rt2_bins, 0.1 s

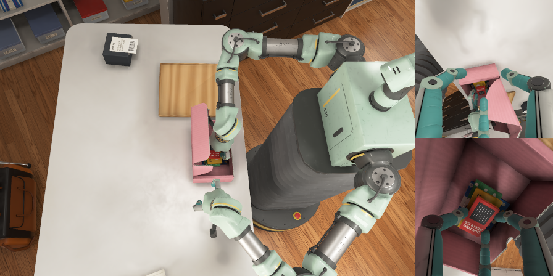R 452 -8 919, 3 0 -100, -100 1 -3, 48, tips 0 -40 147, 23 17 145, -22 16 145. L 498 206 1028, 6 -34 -94, 94 33 -6, 72, tips 0 44 146, 38 -22 147, -39 -23 146. Base. Camera 605 391 2100, -9 -35 -93, -100 5 8

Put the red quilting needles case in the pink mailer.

0 128 128 128 128 128 128 163 128 127 128 129 129 128 127 129 128 128 128 128 128 128 128 125 128 128 128 128 128 128 128 128 128 128 128 128
